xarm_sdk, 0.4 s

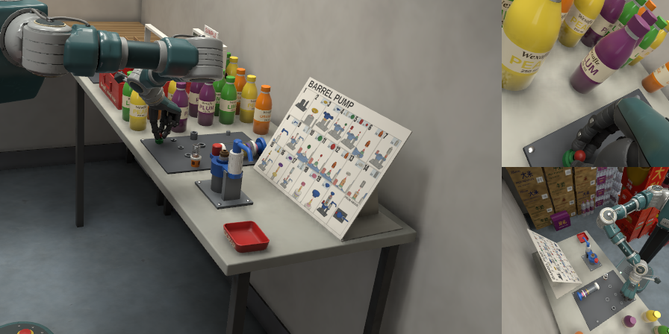R 536 50 37, 0 0 -100, 97 24 0, 7, tips 15 34 125, 24 57 126, 7 56 126, -10 41 61, -21 39 56. Base. Camera -603 -1378 763, 67 62 -40, 71 -70 11
arm.set_servo_cartesian([536.3, 50.2, 37.3, -179.9, 0.1, 104.1])
arm.set_gripper_position(65)
arm.move_thumb(15.2, 34.2, 124.7)
arm.move_index(24.0, 57.0, 125.9)
arm.move_middle(6.6, 56.0, 125.6)
arm.move_ring(-9.8, 40.8, 61.4)
arm.move_little(-21.3, 39.5, 55.7)
base.move(0.0, 0.0, 0.0)

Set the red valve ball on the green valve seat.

arm.set_servo_cartesian([536.4, 50.1, 37.4, -179.8, 0.2, 104.1])
arm.set_gripper_position(93)
arm.move_thumb(15.3, 32.9, 124.7)
arm.move_index(24.3, 59.0, 125.8)
arm.move_middle(6.6, 57.9, 125.4)
arm.move_ring(-9.9, 41.0, 61.3)
arm.move_little(-21.0, 39.5, 55.6)
base.move(-0.1, 0.0, 0.0)
